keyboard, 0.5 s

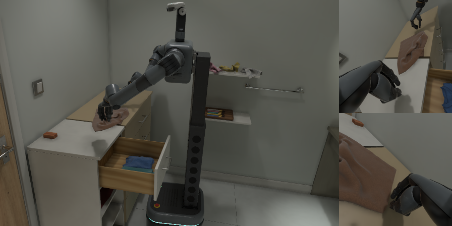R -322 726 1954, 0 100 -1, -100 0 -4, 5, tips 17 36 124, 24 58 125, 6 57 124, -13 56 120. L -332 642 1431, 0 100 0, 65 0 -76, 6, tips 17 -36 124, 25 -58 125, 6 -58 124, -14 -58 121. Base. Camera 1735, 2 38 92, 100 -5 0

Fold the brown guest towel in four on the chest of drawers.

R> a4 r7 w4
